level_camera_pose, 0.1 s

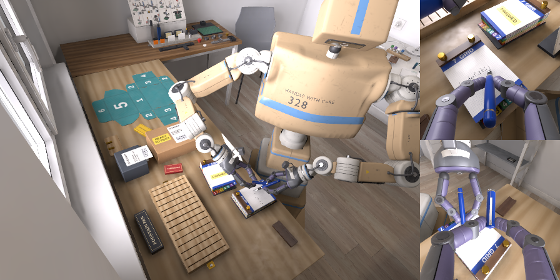R 214 763 523, 80 49 -33, -32 -11 -94, 6, tips 0 -11 145, 0 11 146. L 286 838 555, -72 69 7, 12 3 99, 5, tips 0 11 146, 0 -11 146. Base. Camera 914, 5 72 69, 100 -7 0
R553691381580549467468489406006t500500500i500500500 L572709389428569507512503599005t500500500i500500500 B500500500

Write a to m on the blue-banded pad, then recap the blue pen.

R553691381580549467468489406000t500526485i500462474 L569708388428569507512503599000t500472484i500539473
